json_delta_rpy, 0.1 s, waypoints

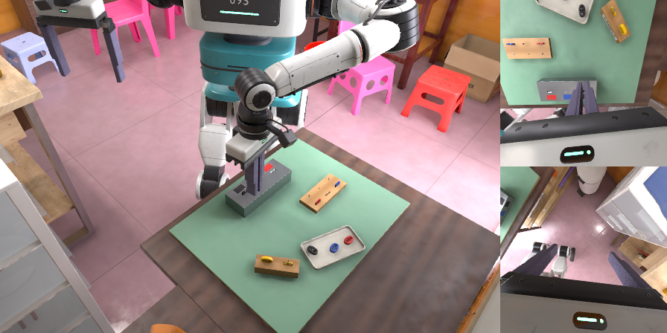R 390 -297 270, 0 0 -100, 0 -100 0, 128. L 512 107 92, 0 0 -100, 90 -44 0, 6. Base. Camera 1078 211 728, -70 -14 -70, -19 98 0

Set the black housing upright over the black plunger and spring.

{"right": {"position": {"x": -0.8, "y": -0.4, "z": -0.1}}, "left": {"position": {"x": 41.3, "y": 78.7, "z": -4.9}, "rotation": {"roll": -0.1, "pitch": 0.1, "yaw": 44.8}, "grip": 0.00}}
